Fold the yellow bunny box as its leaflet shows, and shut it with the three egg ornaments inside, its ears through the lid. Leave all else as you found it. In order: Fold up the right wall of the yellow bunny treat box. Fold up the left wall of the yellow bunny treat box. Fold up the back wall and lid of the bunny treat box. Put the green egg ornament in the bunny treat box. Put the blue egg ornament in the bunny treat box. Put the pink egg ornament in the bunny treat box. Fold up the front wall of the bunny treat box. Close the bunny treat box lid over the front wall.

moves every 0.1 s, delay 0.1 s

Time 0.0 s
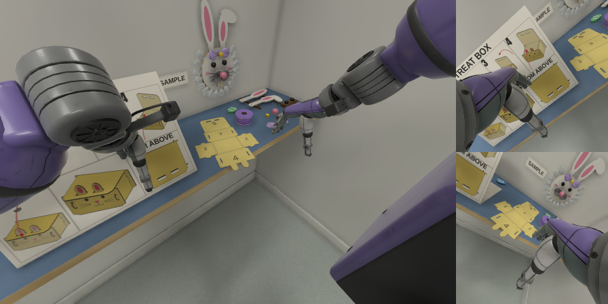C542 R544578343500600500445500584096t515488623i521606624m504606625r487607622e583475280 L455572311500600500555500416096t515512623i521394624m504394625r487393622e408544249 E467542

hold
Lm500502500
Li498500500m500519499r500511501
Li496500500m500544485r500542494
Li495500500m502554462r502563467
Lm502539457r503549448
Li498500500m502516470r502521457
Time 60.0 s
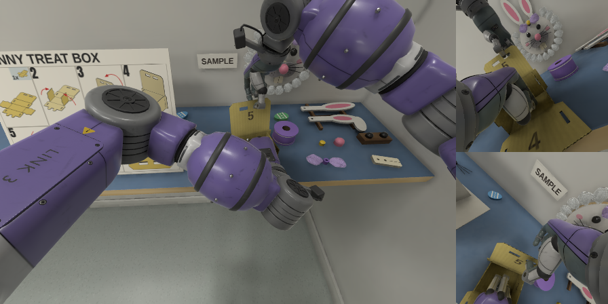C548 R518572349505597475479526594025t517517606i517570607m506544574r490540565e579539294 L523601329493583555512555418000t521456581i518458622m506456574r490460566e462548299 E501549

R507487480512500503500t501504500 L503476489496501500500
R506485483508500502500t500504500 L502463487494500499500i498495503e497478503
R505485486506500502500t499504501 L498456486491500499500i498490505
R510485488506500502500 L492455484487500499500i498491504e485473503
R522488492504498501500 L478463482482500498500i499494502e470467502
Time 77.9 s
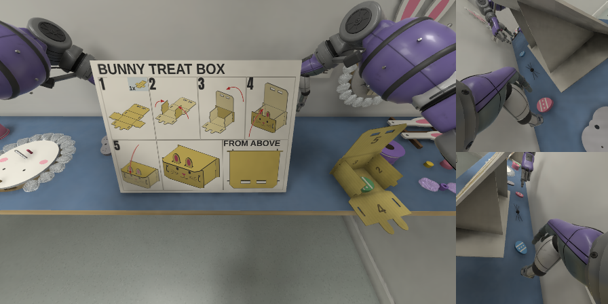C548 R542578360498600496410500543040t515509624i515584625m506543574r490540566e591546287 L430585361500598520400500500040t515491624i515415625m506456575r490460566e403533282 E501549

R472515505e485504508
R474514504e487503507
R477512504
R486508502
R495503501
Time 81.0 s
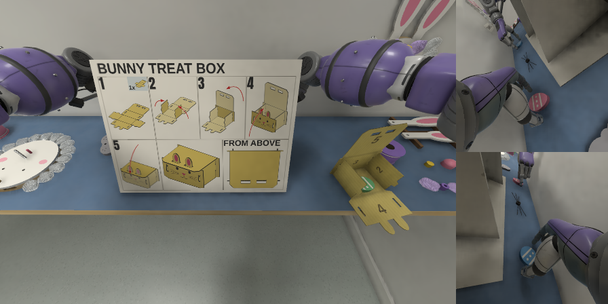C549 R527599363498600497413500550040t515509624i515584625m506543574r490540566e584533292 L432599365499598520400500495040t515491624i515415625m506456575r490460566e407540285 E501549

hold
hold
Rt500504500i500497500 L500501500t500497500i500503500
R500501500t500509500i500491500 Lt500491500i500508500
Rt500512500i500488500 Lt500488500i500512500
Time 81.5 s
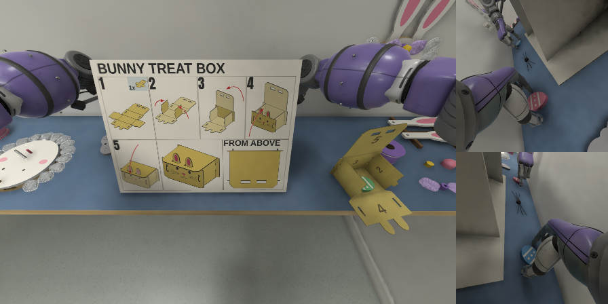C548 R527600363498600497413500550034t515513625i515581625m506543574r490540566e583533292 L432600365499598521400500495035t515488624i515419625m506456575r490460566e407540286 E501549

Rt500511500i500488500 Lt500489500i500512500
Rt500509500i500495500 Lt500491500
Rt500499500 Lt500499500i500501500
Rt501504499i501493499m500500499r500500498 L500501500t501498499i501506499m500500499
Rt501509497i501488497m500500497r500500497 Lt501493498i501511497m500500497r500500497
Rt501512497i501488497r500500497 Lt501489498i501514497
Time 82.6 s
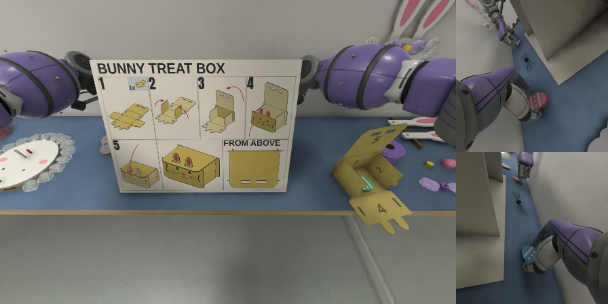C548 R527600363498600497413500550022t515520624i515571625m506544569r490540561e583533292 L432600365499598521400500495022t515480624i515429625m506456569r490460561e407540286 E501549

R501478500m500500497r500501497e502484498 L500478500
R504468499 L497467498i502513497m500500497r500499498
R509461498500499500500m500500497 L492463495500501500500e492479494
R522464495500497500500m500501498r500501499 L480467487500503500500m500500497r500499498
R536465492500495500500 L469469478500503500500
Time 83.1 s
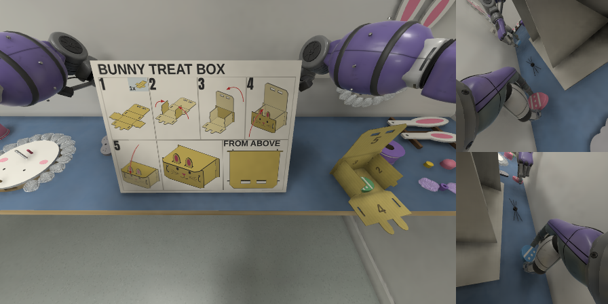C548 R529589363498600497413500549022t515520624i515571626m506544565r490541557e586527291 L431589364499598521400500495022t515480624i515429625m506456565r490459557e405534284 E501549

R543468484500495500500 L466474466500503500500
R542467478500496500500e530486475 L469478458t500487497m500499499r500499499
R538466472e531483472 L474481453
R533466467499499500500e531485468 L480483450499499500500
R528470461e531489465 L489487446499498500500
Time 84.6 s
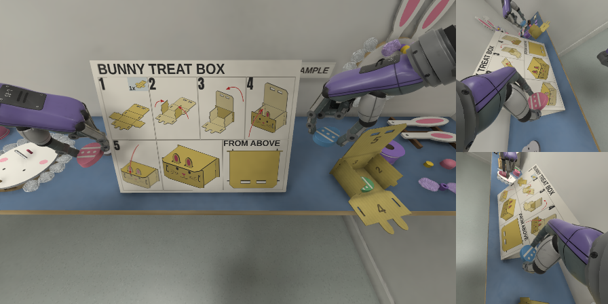C548 R545559306499600498420500560023t516520624i515571625m506545563r490543556e622520248 L437566303492598520405499468023t515479624i515429625m506455562r490457555e375532229 E501549

R441508494500521500500e468470547
R444507498500520501500t500514497e458467549
R451505498501518501500e455471544 L499500500
R470503498501512501500e470482527
R490502499
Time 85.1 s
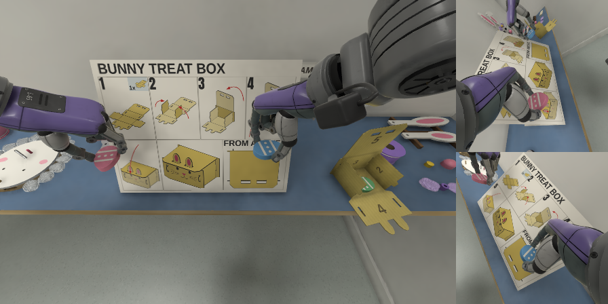C549 R517563302499600499446500584023t516520624i515571625m506545562r490543556e605506269 L444565301492598519407500462023t515479624i515429625m506455562r490457555e376532231 E501549

R500500500
hold
hold
B500498501
B499495501
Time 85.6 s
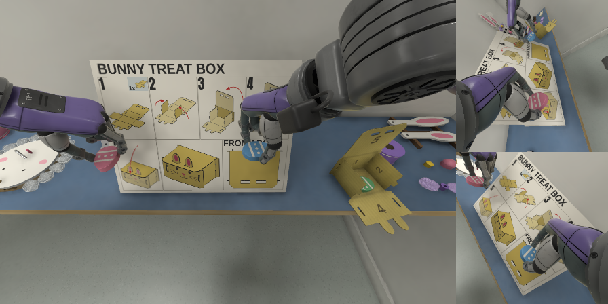C548 R514563302498600499449500586023t515520624i515571625m506545562r490543556e602504272 L444565301492598519407500462023t515479624i515429625m506455562r490457555e376532231 E501549

Rt501513498 B498490502
B496486503
B496482505
B495479505
B495476506
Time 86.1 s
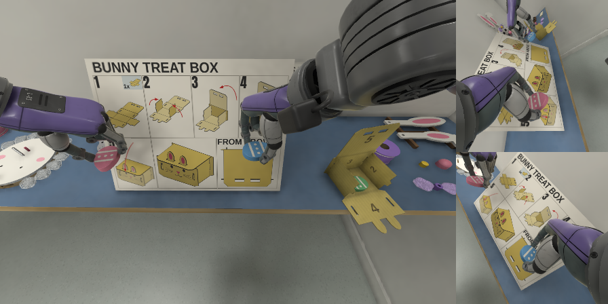C548 R514563302498600499449500586023t515520624i515571625m506545562r490543556e602504272 L444565301492598519407500462023t515479624i515429625m506455562r490457555e376532231 E501549

B494473507
B493470508
B492468508
B492466509
B492463509
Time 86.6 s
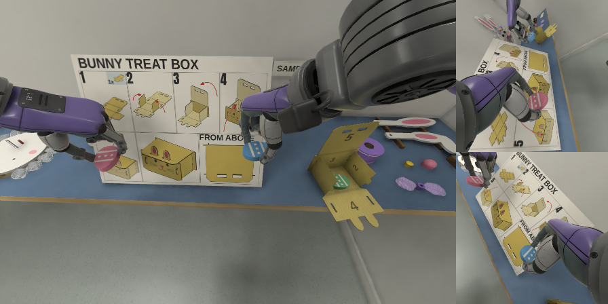C549 R514563302498600499449500586023t515520624i515571625m506545562r490543556e602504272 L444565301492598519407500462023t515479624i515429625m506455562r490457555e376532231 E501549

B492462509
B492462510
B491461510
Rt500514497 B491460510
B491460510
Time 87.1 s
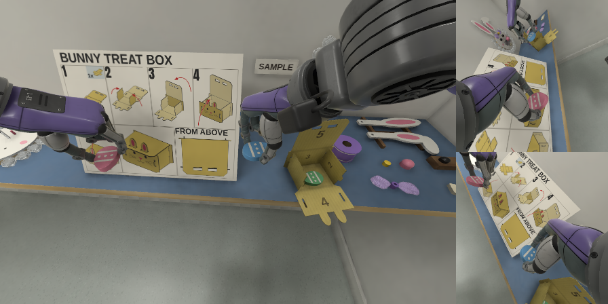C549 R514563302498600499449500586023t515520624i515571625m506545562r490543556e602504272 L444566301492598519407500462023t515479624i515429625m506455562r490457555e376532231 E501549

B491460510
B492463509
B492464509
B492465509
B492467509
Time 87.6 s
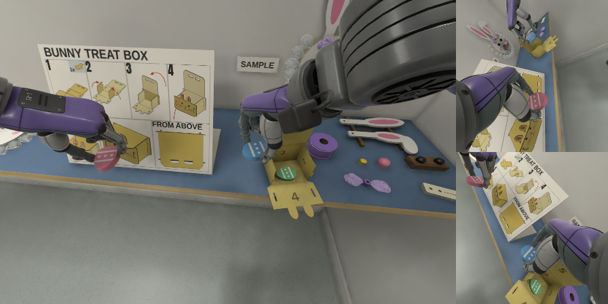C548 R514563302498600499449500586023t514520624i515571625m506545562r490543556e602504272 L444565301492598519407500462023t515479624i515429625m506455562r490457555e376532231 E501549

B493470508
B494473507
B495476506
B496479505
B496482504
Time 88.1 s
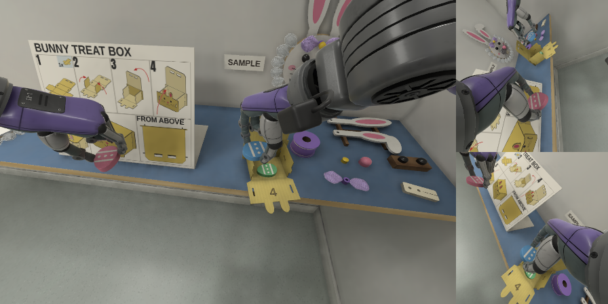C548 R514563302498600499449500586023t514520624i515571625m506545562r490543556e602504272 L444565301492598519407500462023t515479624i515429625m506455562r490457555e376532231 E501549

B497486503
B497490503
B498495502
hold
hold
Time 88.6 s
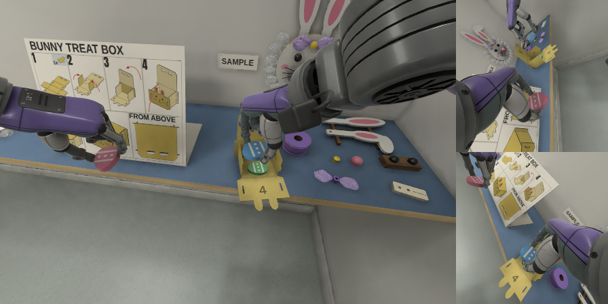C549 R514563302498600499449500586023t514520624i515571625m506545562r490543556e602504272 L444565301492598519407500462023t515479624i515429625m506455562r490457555e375532231 E501549

hold
hold
hold
R507515509500511500500
R514530520500522499500
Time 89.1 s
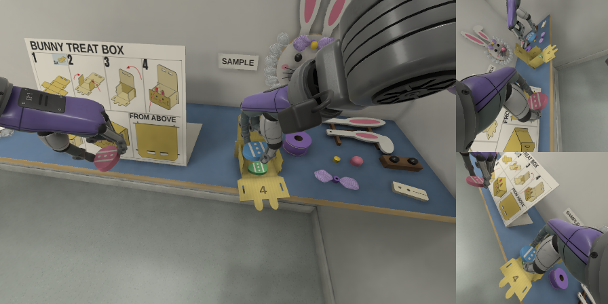C548 R514563302498600499449500586023t514520624i515571625m506545562r490543556e602504272 L444565301492598519407500462023t515479624i515429625m506455562r490457555e376532231 E501549

R517540526500528499500
R517542526501528499500e486517520
R511542522501520499500e487519519
R506540518501511499500e490521516
R502535514e493520512
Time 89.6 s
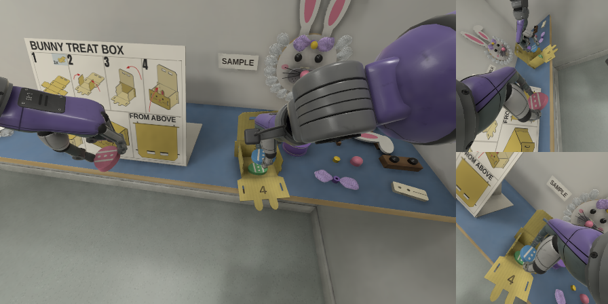C548 R521582314499600500488500599023t514520624i515571625m506545562r490543556e597513280 L444565301492598519407500462023t515479624i515429625m506455562r490457555e376532231 E501549

R500531511t502513498e493518510
R499523507500500500500
R499516504
R500508502
hold
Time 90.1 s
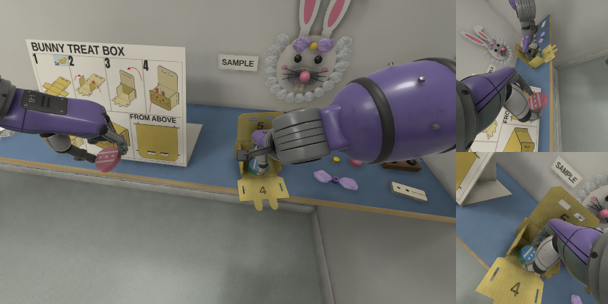C549 R521597319500600500491500600023t515520624i515571625m506545562r490543556e594522285 L444566301492598519407500462023t515479624i515429625m506455562r490457555e376532231 E501549

R500500500
hold
Rt501510498i501490498
Rt500503500i500497500
R500500499t500499500i500501500
Rt500499500i500501500
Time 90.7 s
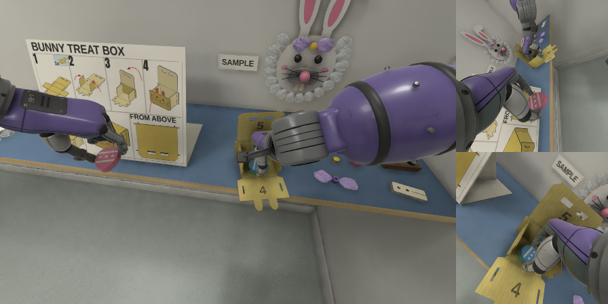C548 R521598319500600500491500600025t515519625i514572626m506545562r490543556e594522285 L444566301492598519407500462023t515479624i515429625m506455562r490457555e376532231 E501549

R501499499t500498500i500502500
R501493499t500498500i500502500
R500484498t500496500i500505500m500499502r500499501 L504501501500498500500
R501471492t500498500m500498506r500499505 L521504504500490500500
R503460488500497500500m500498507r500497506e510475485 L541507508499481501500
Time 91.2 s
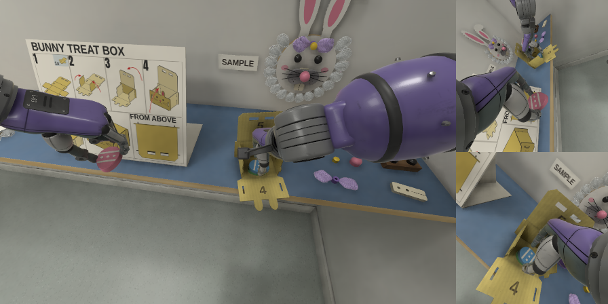C548 R521593318500600500491500600030t515515625i514577626m506545564r490543557e595521284 L445567301491598519409500459023t515479624i515429625m506455562r490457555e376532232 E501549

R509453489500490500500m500499507r500498507e522472473 L555508510497475501500
R515448495499482500500m500500506r500499505e530477463 L561509512496472501500
R520447501499475500500e534488458 L562509512500471500500
R520449507499471501500e532503463 L562510511503470500500
R514460514498469502500r500500501e520511479 L562510510504470500500
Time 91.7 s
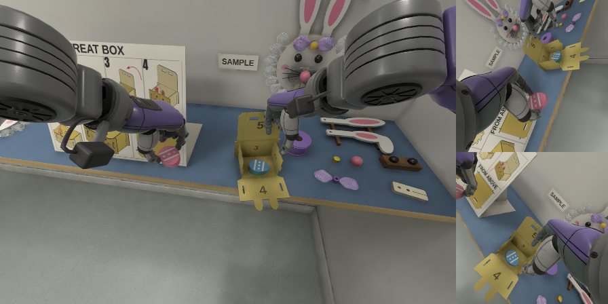C549 R528567315500600500463500593031t515515625i514578626m506543573r490540565e607509269 L474571306483598509437497422023t515479624i515429625m506455562r490457555e389523265 E501549

R506472522497468504500e506509496 L562510510503471500500
R500481529496469505500m500500501 L561511510502472500500
R497485533495468505500 L562512509502472500500
R495494532495469504500 L560512508501474500500e589505524
R493500532495468505500 L558514508500475500500e584501512
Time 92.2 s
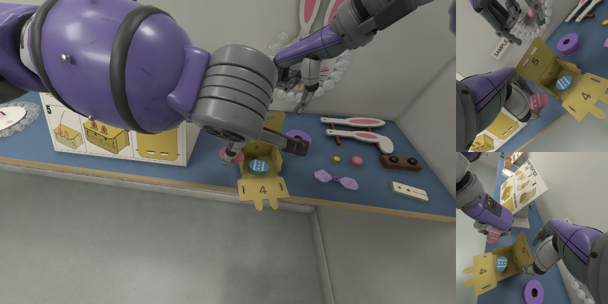C548 R530554328495599491419502558031t515515625i514578626m506543574r490540566e609514269 L506577312480598503484500401023t515479624i515429625m506455562r490457555e432520297 E501549

R492507531495468504500 L543519510500481500500e562500504
R491513529495469502500 L526526512501488500500e537506500
R488526521495473501500 L510529513
R488537512496478501500 L502527512
R490549503497483500500e474524517 L499522508
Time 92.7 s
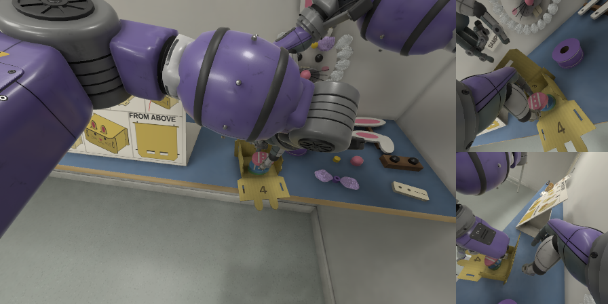C549 R525562341498598478400500508031t515515625i514578626m506543574r490540566e589522288 L522588317479598498509500400023t515479624i515429625m506455562r490457555e461523300 E501549

R492555497498487500500e484525509 L499516505
R496555493499492500500e494526504 L500508502t501488498
R498549493e501523500
R500530495
R501510498501500500500
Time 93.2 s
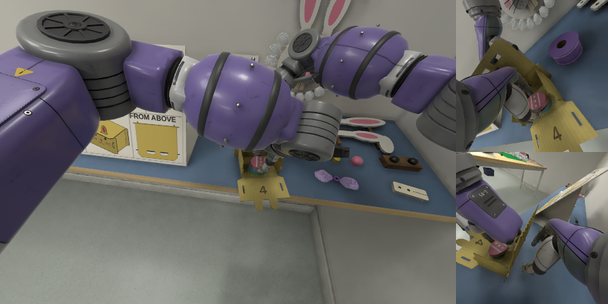C549 R522589338502597475400500491031t515515625i514578626m506543575r490540566e581536293 L522594319479598498508500400023t515480624i515429625m506455562r490457555e461527300 E501549

R500500500
hold
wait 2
L500500499500499500500t501494499i501506499
Lt499500500i500501500
Lt500501500i500499500
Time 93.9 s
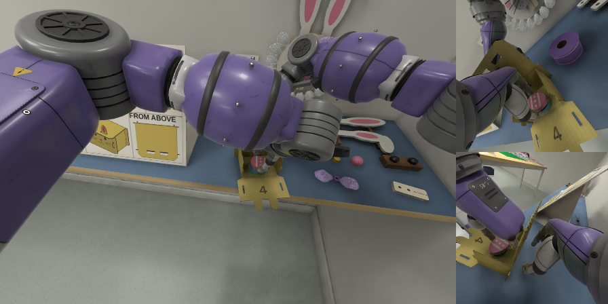C548 R522589339502597476400500491031t515515625i514578626m506543575r490540566e582536293 L522594319479598498509500400023t515480624i515429625m506455562r490457555e461527300 E501549

L500499500t500501500i500498500
L500495499t500502500i500498500
L501488498t500503500i500498500
L502479492500501500500t500504500i500495500m500501504r500502504
L502474485501501500500t500502500m500501506r500501505
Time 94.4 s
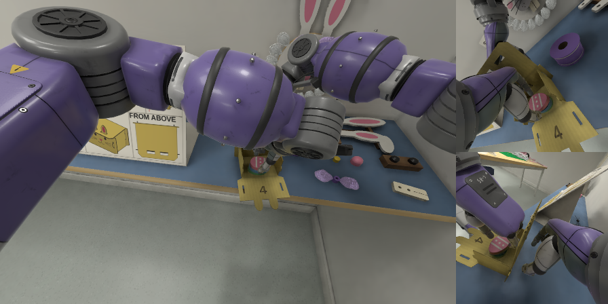C549 R522589338502597476400500491031t515515625i514578626m506543575r490540566e582536293 L522591318479598498509500400028t515483624i515426626m506455562r490457555e461526300 E501549

L505481476505500499500m500500507r500501505e509485497
L508494468509500499500m500500506r500501506e516500498
L511506463513500498500m500500505r500501505e524524499
L513514461514500497500m500500504r500501504e531531497
L512514466512500498500m500500502e535513493
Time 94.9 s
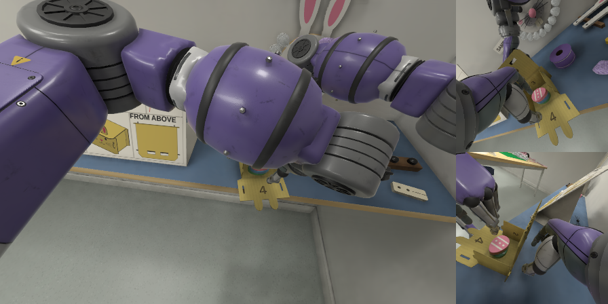C548 R522589339502597476400500491031t515515625i514578626m506543575r490540566e581537293 L526586304482598513509515401031t515485624i515422626m506456573r490460565e470529299 E501549

L509512471510501499500e533495491
L505506484e519492494
L501502494501500500500e507496497
L500501500
L500501501
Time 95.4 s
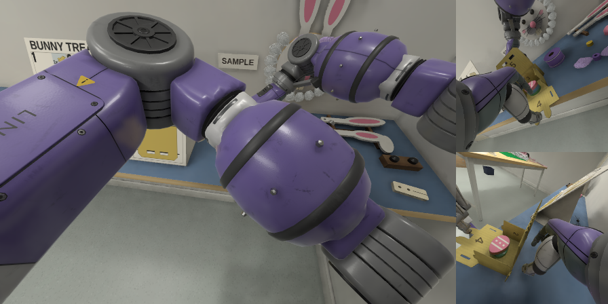C548 R522589339502597476400499491031t515515625i514578626m506543575r490540566e582536293 L529590294484596525508526404031t515485624i515422626m506456574r490460566e479527297 E501549

Li500499500
Lt500503501i500496501
Lt500511501i499487501
Lt500520500i500479499
Lt500522498i500479497
